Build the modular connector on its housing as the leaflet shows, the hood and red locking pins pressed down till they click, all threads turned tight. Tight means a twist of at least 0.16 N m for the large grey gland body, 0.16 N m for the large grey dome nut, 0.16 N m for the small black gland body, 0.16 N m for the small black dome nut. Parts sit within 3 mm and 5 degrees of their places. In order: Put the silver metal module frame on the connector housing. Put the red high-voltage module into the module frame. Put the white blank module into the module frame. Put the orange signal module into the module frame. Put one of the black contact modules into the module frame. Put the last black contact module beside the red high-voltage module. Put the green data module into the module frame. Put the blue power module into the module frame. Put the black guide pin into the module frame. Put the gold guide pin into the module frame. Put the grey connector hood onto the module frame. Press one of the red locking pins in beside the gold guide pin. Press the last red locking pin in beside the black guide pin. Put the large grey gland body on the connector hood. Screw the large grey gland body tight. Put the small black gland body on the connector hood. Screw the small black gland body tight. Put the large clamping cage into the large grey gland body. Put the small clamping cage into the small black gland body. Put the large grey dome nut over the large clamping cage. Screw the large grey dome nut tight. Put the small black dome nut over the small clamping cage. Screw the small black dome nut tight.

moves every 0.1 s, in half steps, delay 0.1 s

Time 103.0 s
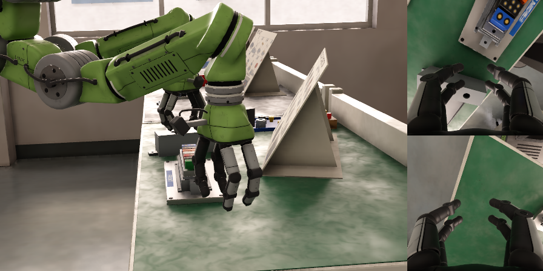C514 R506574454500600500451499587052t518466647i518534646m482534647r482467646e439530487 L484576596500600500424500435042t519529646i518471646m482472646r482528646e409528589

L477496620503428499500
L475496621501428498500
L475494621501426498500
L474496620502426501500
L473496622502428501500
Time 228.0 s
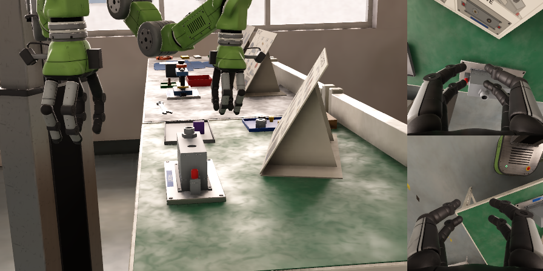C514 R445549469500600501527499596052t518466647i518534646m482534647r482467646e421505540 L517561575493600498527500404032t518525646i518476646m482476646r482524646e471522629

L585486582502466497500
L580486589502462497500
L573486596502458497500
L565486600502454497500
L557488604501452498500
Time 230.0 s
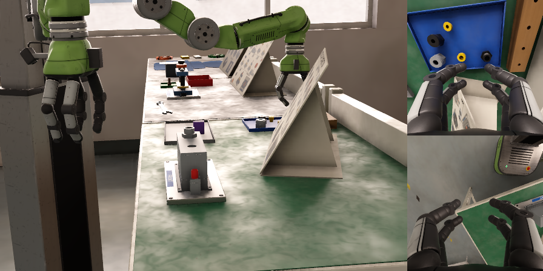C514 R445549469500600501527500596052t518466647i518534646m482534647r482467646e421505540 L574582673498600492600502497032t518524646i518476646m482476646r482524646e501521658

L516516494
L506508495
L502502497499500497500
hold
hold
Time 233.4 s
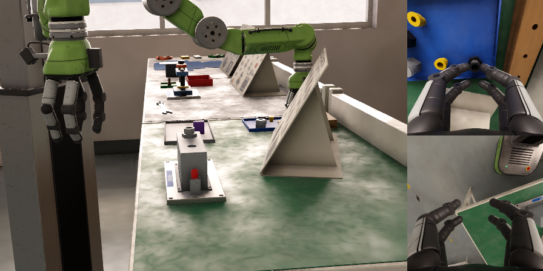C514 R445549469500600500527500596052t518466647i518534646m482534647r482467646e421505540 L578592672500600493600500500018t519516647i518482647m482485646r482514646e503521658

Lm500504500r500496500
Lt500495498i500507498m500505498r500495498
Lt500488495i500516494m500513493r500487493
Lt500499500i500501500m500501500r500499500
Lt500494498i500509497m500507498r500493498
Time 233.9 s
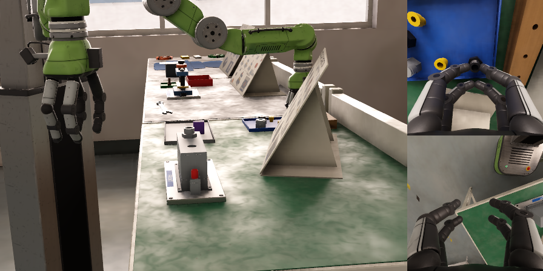C514 R445549469500600500527500596052t518466647i518534646m482534647r482467646e421505540 L578592672500600493600500500015t518514646i518484646m482493644r482506644e503521658

Lt500487494i500518492m500515493r500485493
L497494501t500483492i500523489m500520489r500480489
L497474501502494501500t500484493
L493450500501482503500i500523490m500519490
L479424495501460503500
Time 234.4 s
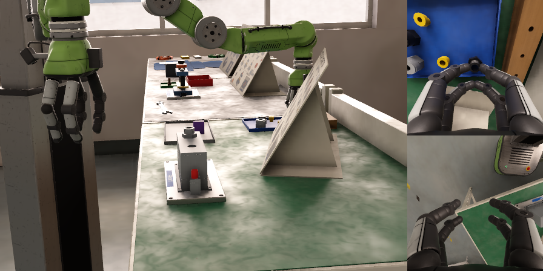C514 R445549469500600500527500596052t518466647i518534646m482534647r482467646e421505540 L578587672500600493600501506013t518513646i518484645m482494644r482505644e503521658

L461408490502440504500
L445406477503432507500
L437410462503428507500
L437424440501426506500
L442440422500426507500
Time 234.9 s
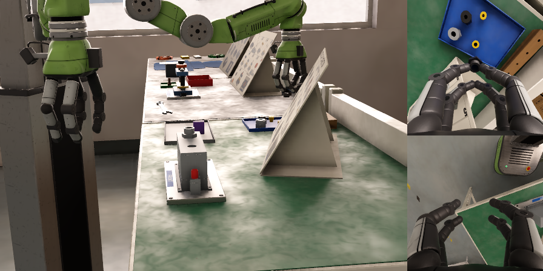C514 R445549469500600500527500596052t518466647i518534646m482534647r482467646e421505540 L564563663501600496577502564013t518513646i518485646m482495644r482505644e490519652

L448458406502426508500
L456472395503426507500
L460484388501426506500
L461492384499426504500
L461498384502426504500
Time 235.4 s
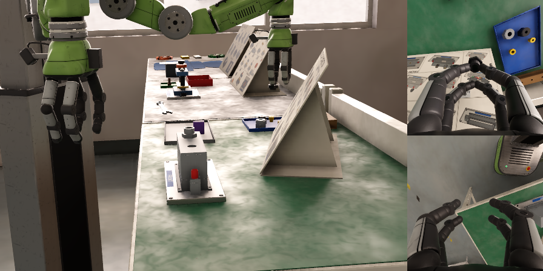C514 R445549469500600501527500596052t518466647i518534646m482534647r482467646e421505540 L553556635500600499519501598013t518513646i518485646m482495644r482505644e479512643

L462502382502426504500
L459506383501428503500
L455510385501428503500e489492473
L451510387502428501500e490500472
L445510390502428501500e490498472
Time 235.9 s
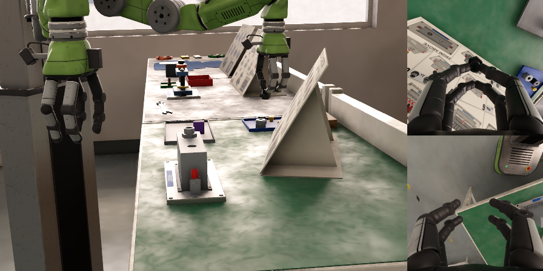C514 R445549469500600501527500596052t518466647i518534646m482534647r482467646e421505540 L542558603498600501453498588013t518513646i518485646m482495644r482505644e475508636

L438508392500430500500e490500472
L430508397501430498500e489500470
L424508402503432499500e489500470
L420506404502432501500e487496469
L416504411500432500500e486494471
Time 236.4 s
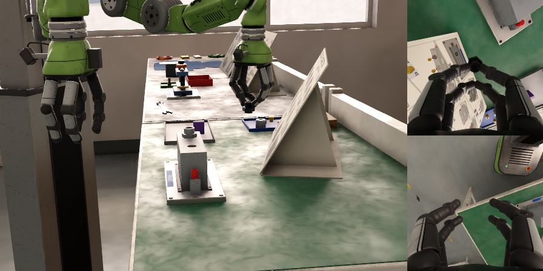C514 R445549469500600501527499596052t518466647i518534646m482534647r482467646e421505540 L524560575498600504409497542013t518513646i518485646m482495644r482505644e472507627

L409502414501430498500e484496470
L405504419503432499500
L407502420503432499500
L407502420504432498500
L410502422502436497500
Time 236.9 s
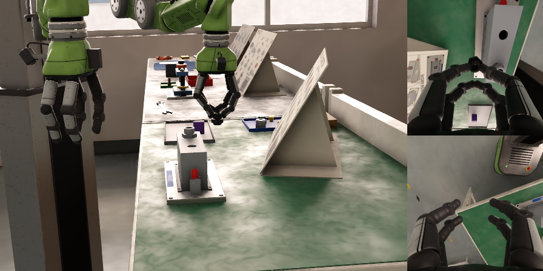C514 R445549469500600501527500596052t518466647i518534646m482534647r482467646e421504540 L500561552497600506402499479013t518513646i518485646m482495644r482505644e468503617

L430502440501450498500
L453502458500464500500
L474502478498480499500
L485500490497490501500
L494500498499496502500
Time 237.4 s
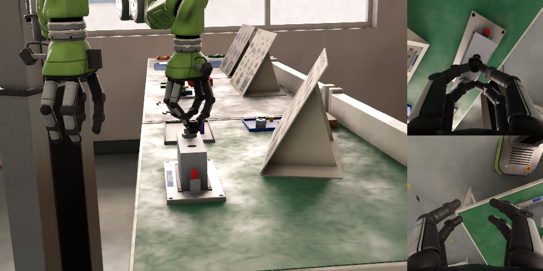C514 R445549469500600501527499596052t518466647i518534646m482534647r482467646e421504540 L489561541497600507413501451013t518513646i518485646m482495644r482505644e466500610

L497498501
L499498502
hold
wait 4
L499500504
hold
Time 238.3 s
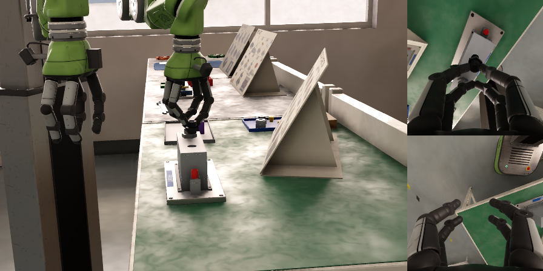C514 R445549469500600501527499596052t518466647i518534646m482534647r482467646e421504540 L489561541497600506413500451013t518513646i518485646m482495644r482505644e466499610

L499498504
hold
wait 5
L498502503498500499500
L497506505496498499500
L497508505494498498500
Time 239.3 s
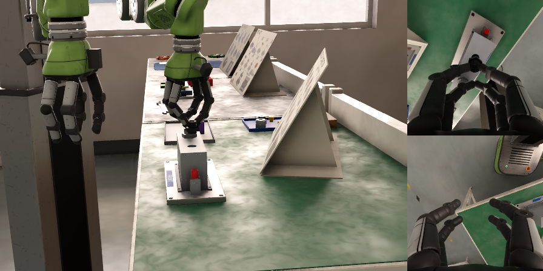C514 R445549469500600501527499596052t518466647i518534646m482534647r482467646e421504540 L489562541497600506413500450013t518513646i518485646m482495644r482505644e466500611

L498508506494500498500
L497510505
L498510503
L499510502
L500510500
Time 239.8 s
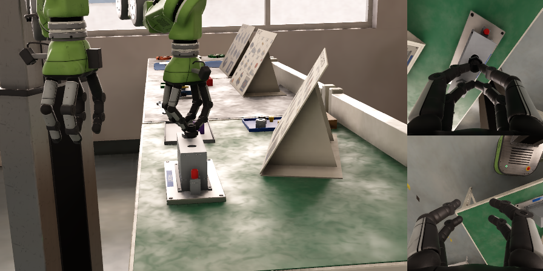C514 R445549469500600501527499596052t518466647i518534646m482534647r482467646e421504540 L488565541498600503413499450013t518513646i518485646m482495644r482505644e465502613

L501510503
L499512504
L499512504
L498510503
L499508502
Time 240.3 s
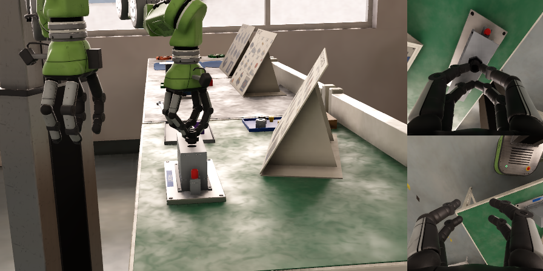C514 R445549469500600501527499596052t518466647i518534646m482534647r482467646e421504540 L489568541498600503413499450013t518513646i518485646m482495644r482505644e465504613

L499510502e500510500
Le500510500
L499498502
hold
hold
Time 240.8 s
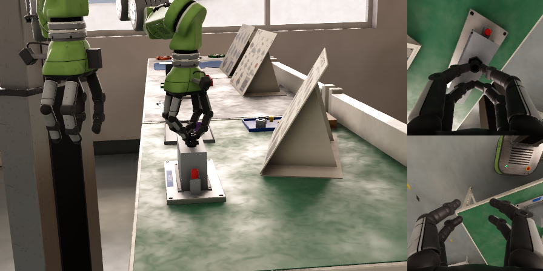C514 R445549469500600501527499596052t518466647i518534646m482534647r482467646e421505540 L488569541498600503413499450013t518513646i518485645m482495644r482505644e465505613

hold
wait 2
L499500504500504500500
L504500505500528500500
L507498507500556500500
L513498506500582500500
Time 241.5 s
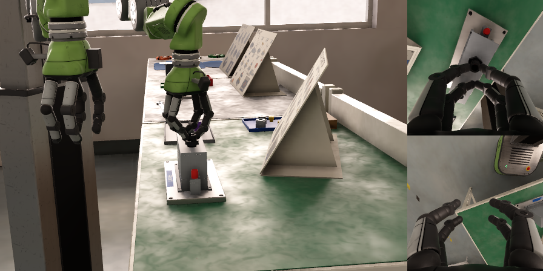C514 R445549469500600501527499596052t518466647i518534646m482534647r482467646e421505540 L489569542498600503407499463013t518513646i518485645m482495644r482505644e465506613

L517500504500602500500
L516500501498610499500
L516500499498610499500
L514500493500612500500
L513500492500612500500
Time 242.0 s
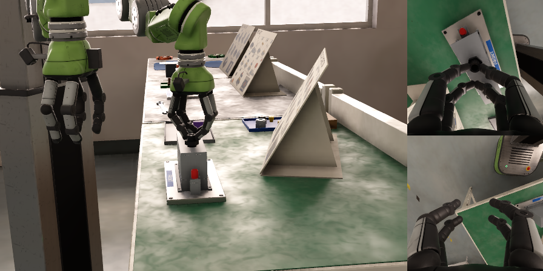C514 R445549469500600501527499596052t518466647i518534646m482534647r482467646e421505540 L494569541501600503417500555013t518513646i518485646m482495644r482505644e466509612

L510500490500610500500
L506500487500612500500
L503500485500612500500
Re501498498 L499498484500610500500e501520488
L495498487498610499500
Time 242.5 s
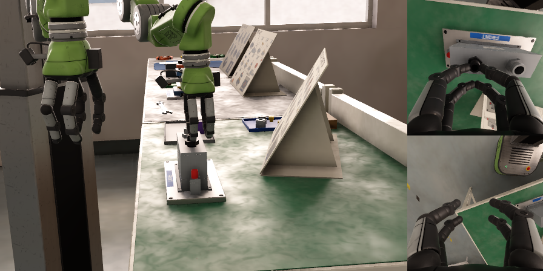C514 R445549469500600501527499596052t518466647i518534646m482534647r482467646e421505540 L496569537503600501506499600013t518513646i518484646m482495644r482505644e468513609

L492500487498612499500
L488500489500612500500
L484500492500612500500
L483500493500612500500
L482500498500612500500
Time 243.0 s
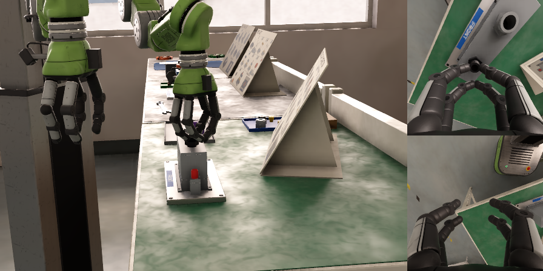C514 R445549469500600501527499596052t518466647i518534646m482534647r482467646e421505540 L493570533502600498589499545013t518513646i518485646m482495644r482505644e467517607

L482498502498610499500
L479498505498610499500
L482500509500612500500
L484500513500612500500
L485500514500610500500
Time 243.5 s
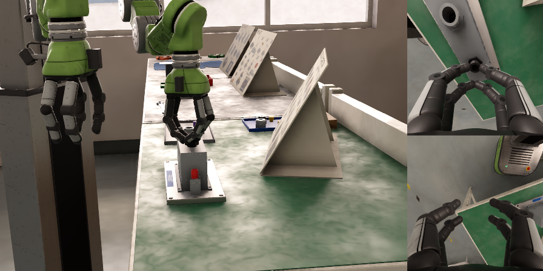C514 R445549469500600501527499596052t518466647i518534646m482534647r482467646e421505540 L489570533499600497584499445013t518513646i518485646m482495644r482505644e466520608

L488500518500612500500
L491500520500612500500
Re501498498 L495500521500608500500e499518504
L498500518500592500500e501516503
L500500514500570500500e501508503
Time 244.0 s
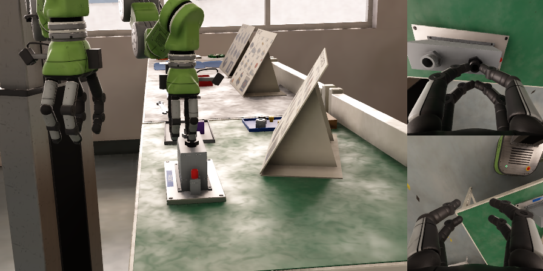C514 R445549469500600501527499596052t518466647i518534646m482534647r482467646e421504540 L486570537497600499497499400013t518514646i518485646m482495644r482505644e465524610

L500498510500540500500e500502500
Le500500500
hold
hold
L501500503500502500500t500492497i500511496m500510496r500490496
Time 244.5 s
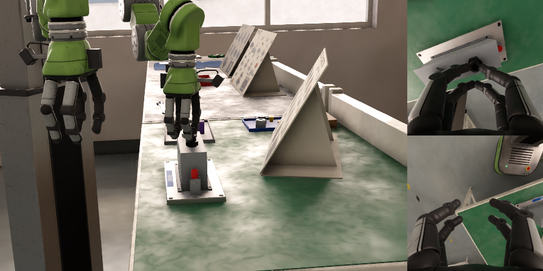C514 R445549469500600501527499596052t518466647i518534646m482534647r482467646e421505540 L486570538497600500472499404013t518514646i518485646m482495644r482505644e465524610

L501500503500504500500t500499500i500501500m500501500r500499500
Lt500501500i500499500m500499500r500501500
L499500502500498500500t500501500i500499500m500499500r500501500
L499500502500496500500t500502499i500498499m500498499r500502499
L499498502500494500500t500502499i500498499m500498499r500502499
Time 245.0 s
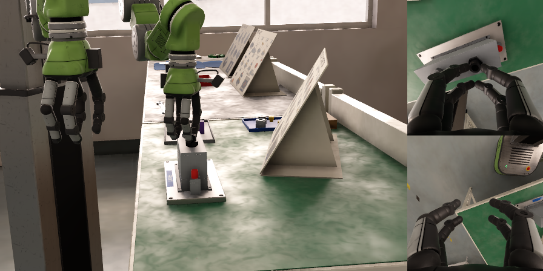C514 R445549469500600501527499596052t518466647i518534646m482534647r482467646e421505540 L486570538497600500472499404018t518516646i518482646m482492645r482507645e465524610

L498498499499472502500t500509500i500491500m500487501r500513501
L496498495499444502500t500507501i500492501m500486502r500514502
L498500492499418502500i500496501r500512502
L502498489496400502500t500501500m500494501r500507501
L505498489496392502500
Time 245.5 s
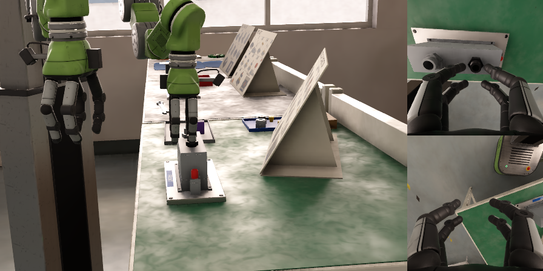C514 R445549469500600501527499596052t518466647i518534646m482534647r482467646e421505540 L486570536496600497530498405032t518524647i518475646m482478646r482522646e465522610

L508498488496390502500
L510498490496390502500m500499500e501496498
L512498493497390501500e501498498
L514498497499390502500
L516498499498390503500
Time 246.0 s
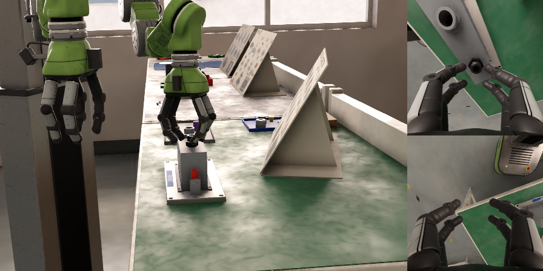C514 R445549469500600501527499596052t518466647i518534646m482534647r482467646e421505540 L490570533501600493597498477032t518524646i518476646m482477646r482524646e466521610

L515500503496390502500
L514500505497392501500
L513498509499392502500
L512498511499390502500
L510500514499390502500
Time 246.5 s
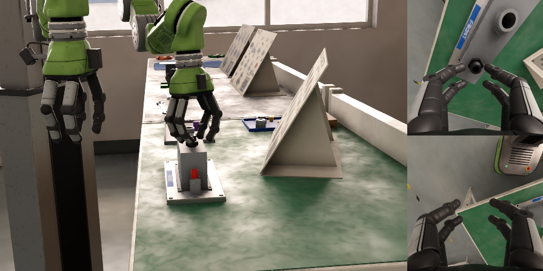C514 R445549469500600501527499596052t518466647i518534646m482534647r482467646e421505540 L494570534506600495569500572032t518524646i518476646m482476646r482524646e466517610

L506498516499392502500
L505498518499392502500e501490498
L502498518499390502500e501492498
L499500519500390500500
L496500517500390500500
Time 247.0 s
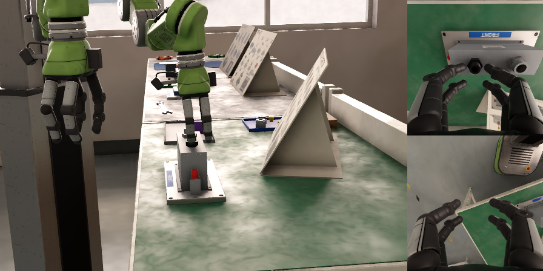C514 R445549469500600501527499596052t518466647i518534646m482534647r482467646e421504540 L495570538507600501474501597032t518524646i518476646m482476646r482524646e466514610

L492498516499390502500
L490496515499394502500
L489498512500408500500
L490500508500428500500
L495498504500460500500
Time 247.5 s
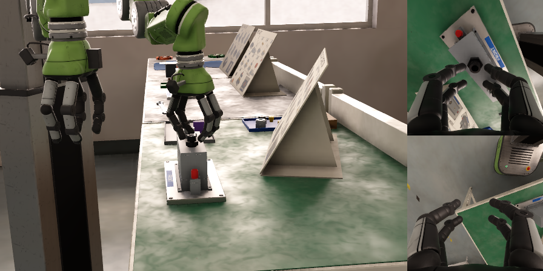C514 R445549469500600501527499596052t518466647i518534646m482534647r482467646e421504540 L493570541503600506409500541032t518524646i518476646m482476646r482524646e466509611

hold
L499498502
hold
L499498502500500500500t500498500i500502500m500502500r500498500
Lt500495500i500504500m500505500r500495500
Li500504500
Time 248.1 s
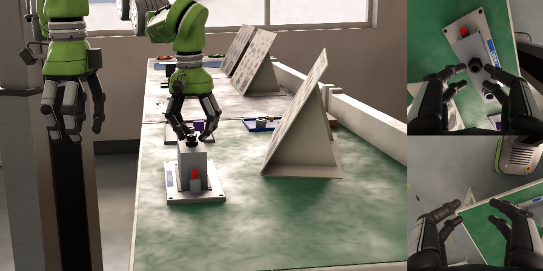C514 R445549469500600501527499596052t518466647i518534646m482534647r482467646e421504540 L493570541503600507406500535028t518522646i518477646m482478646r482522646e466508610

Lt500495500i500504500m500505500r500495500
Lt500495500i500504500m500505500r500495500
Lt500496500i500504500m500504500r500495500
Lt500498500i500504500m500505500r500495500
Lt500501500i500504500m500505500r500495500
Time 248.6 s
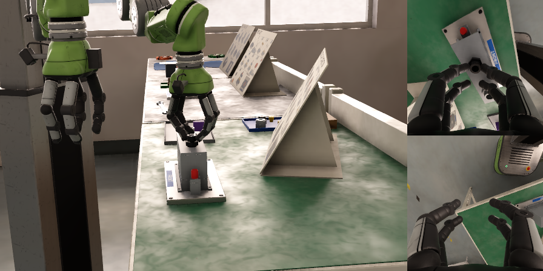C514 R445549469500600501527499596052t518466647i518534646m482534647r482467646e421504540 L493570541503600507406500535017t518516647i518483646m482485646r482514647e466508610

Li500501500m500505500r500496500
Lt500493498i500508497m500507497r500493497
Lt500486495i500517493m500514493r500485493
Lt500482492i500524489m500520489r500480489
L501498503500504500500m500516491
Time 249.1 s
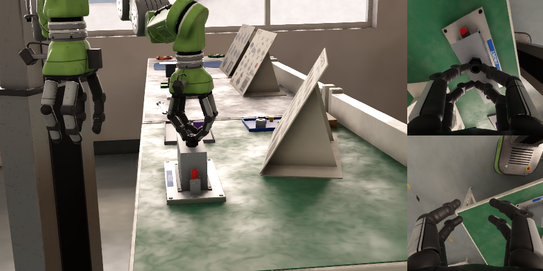C514 R445549469500600501527499596052t518466647i518534646m482534647r482467646e421505540 L493570541503600507406500535013t518514646i518485646m482494643r482505644e466508610

L503498502500528500500t500483492i500525488m500516491r500484491
L506500499500554500500m500516492
L508500496500582500500
Re500500500 L509498494500600500500e501524498
L507500490500608500500
